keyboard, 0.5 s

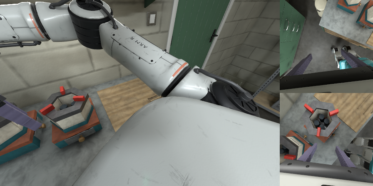R -361 290 199, 7 99 14, 88 0 -47, 81. L -391 96 -228, 0 100 0, 47 0 88, 128. Base. Head -62 41. Camera 1351, 0 66 75, 100 0 0

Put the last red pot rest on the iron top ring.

R> d8 r1 s55 k7 j3 z19
